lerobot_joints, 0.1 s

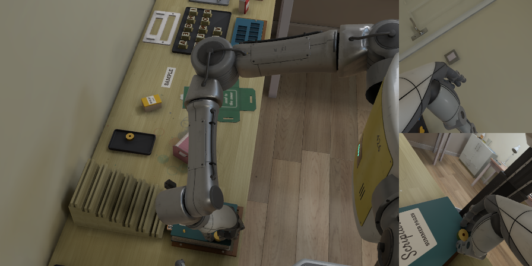R joints 77 16 -90 99 110 -87 -113, 409 33 50, 0 0 -100, -89 -45 0, 29, tips 15 30 134, 25 76 135, 7 75 135, -11 44 71. L joints 2 94 -48 139 -59 -67 -138, 486 331 371, 79 -60 12, -61 -79 -2, 104, tips 9 10 133, 25 -112 135, 6 -113 135, -11 -113 131. Torso joints 773. Base. Camera 360 665 1176, 10 -64 -76, -98 -17 1
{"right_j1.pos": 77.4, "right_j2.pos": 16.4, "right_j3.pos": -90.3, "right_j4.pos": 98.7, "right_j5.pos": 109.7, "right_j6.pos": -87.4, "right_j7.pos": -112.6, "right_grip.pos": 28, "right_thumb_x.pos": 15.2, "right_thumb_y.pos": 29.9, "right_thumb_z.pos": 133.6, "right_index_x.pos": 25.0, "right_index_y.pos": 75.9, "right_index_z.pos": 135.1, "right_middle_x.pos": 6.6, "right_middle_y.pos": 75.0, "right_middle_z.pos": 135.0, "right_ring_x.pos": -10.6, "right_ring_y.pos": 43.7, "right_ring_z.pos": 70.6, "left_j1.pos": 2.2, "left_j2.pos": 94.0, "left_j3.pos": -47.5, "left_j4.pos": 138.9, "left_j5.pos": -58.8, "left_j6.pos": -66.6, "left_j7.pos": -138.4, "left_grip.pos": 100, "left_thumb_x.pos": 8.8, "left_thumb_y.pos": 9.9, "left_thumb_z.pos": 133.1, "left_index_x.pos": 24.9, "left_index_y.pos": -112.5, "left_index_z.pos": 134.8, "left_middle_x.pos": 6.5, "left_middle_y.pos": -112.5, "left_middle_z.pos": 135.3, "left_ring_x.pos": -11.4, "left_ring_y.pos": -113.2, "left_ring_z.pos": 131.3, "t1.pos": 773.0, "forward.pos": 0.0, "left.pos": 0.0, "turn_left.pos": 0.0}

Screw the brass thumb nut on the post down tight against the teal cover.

{"right_j1.pos": 79.4, "right_j2.pos": 13.8, "right_j3.pos": -91.9, "right_j4.pos": 99.5, "right_j5.pos": 107.6, "right_j6.pos": -92.2, "right_j7.pos": -121.5, "right_grip.pos": 0, "right_thumb_x.pos": 17.8, "right_thumb_y.pos": 57.8, "right_thumb_z.pos": 124.0, "right_index_x.pos": 24.0, "right_index_y.pos": 61.6, "right_index_z.pos": 131.6, "right_middle_x.pos": 6.6, "right_middle_y.pos": 61.7, "right_middle_z.pos": 129.9, "right_ring_x.pos": -10.6, "right_ring_y.pos": 43.7, "right_ring_z.pos": 68.0, "left_j1.pos": 2.1, "left_j2.pos": 94.0, "left_j3.pos": -47.5, "left_j4.pos": 138.9, "left_j5.pos": -58.9, "left_j6.pos": -66.6, "left_j7.pos": -138.3, "left_grip.pos": 100, "left_thumb_x.pos": 8.8, "left_thumb_y.pos": 9.9, "left_thumb_z.pos": 133.1, "left_index_x.pos": 24.9, "left_index_y.pos": -112.5, "left_index_z.pos": 134.8, "left_middle_x.pos": 6.5, "left_middle_y.pos": -112.5, "left_middle_z.pos": 135.3, "left_ring_x.pos": -11.4, "left_ring_y.pos": -113.2, "left_ring_z.pos": 131.3, "t1.pos": 773.2, "forward.pos": -0.2, "left.pos": 0.0, "turn_left.pos": 0.0}
